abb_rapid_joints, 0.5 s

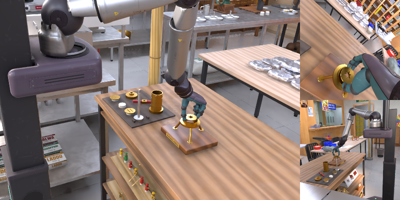R joints 28 76 25 101 13 -30 -44, 555 -14 111, 0 0 -100, 100 4 0, 47, tips 15 14 124, 23 76 126, 6 76 125, -10 41 61, -22 40 55. Torso joints 936. Base. Camera -172 -894 750, 46 77 -45, 87 -49 5
MoveAbsJ [27.7,76.0,25.2,100.7,12.5,-29.9,-43.9], vmax, fine, tool0;
g_MoveTo 47.2;
Set_thumb [15.4,13.8,124.3];
Set_index [23.4,76.2,125.6];
Set_middle [6.3,75.7,125.0];
Set_ring [-9.9,41.1,61.0];
Set_little [-21.7,40.0,54.9];
Set_torso [935.9];
Set_base [0.0,0.0,0.0];

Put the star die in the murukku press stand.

g_MoveTo 56.5;
Set_thumb [15.3,11.0,124.4];
Set_index [23.5,83.0,125.7];
Set_middle [6.3,80.9,125.1];
Set_ring [-9.9,41.1,63.0];
Set_little [-21.7,40.0,55.9];
Set_base [-0.2,-0.1,0.0];
